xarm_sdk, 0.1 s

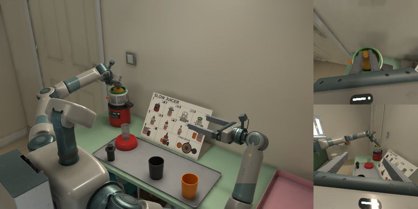R 616 -133 406, -3 100 -7, 99 2 -14, 128. L 799 655 286, 68 33 -66, 43 -90 0, 21. Camera -309 -742 1057, 65 61 -46, 69 -73 1
right.set_servo_cartesian([616.3, -133.1, 405.9, -117.1, -80.9, 28.7])
right.set_gripper_position(850)
left.set_servo_cartesian([798.5, 654.6, 285.7, -179.7, -49.0, 25.5])
left.set_gripper_position(140)

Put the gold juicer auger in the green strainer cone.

right.set_servo_cartesian([616.2, -133.1, 405.8, -116.9, -81.0, 28.5])
left.set_servo_cartesian([798.1, 654.2, 273.7, -179.7, -49.0, 25.5])
left.set_gripper_position(59)
